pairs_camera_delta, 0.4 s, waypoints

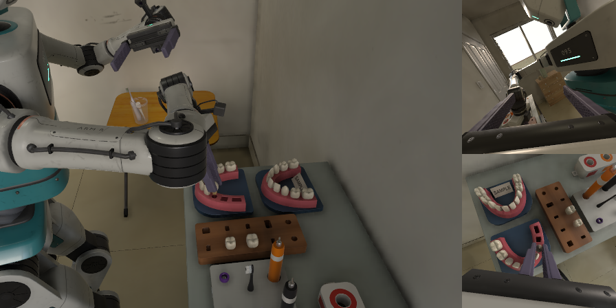R -43 75 920, 30 84 45, -41 54 -74, 16. L -225 -237 909, -6 65 -76, -95 19 24, 128. Base. Camera 690, 2 -80 -60

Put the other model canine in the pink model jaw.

R: position x=+0 y=+17 z=+13 rotation rx=+0.0 ry=+0.6 rz=+0.4 grip=-16 | L: position x=+0 y=+0 z=+0 | base forward=+0 left=+0 turn_left=+0.0
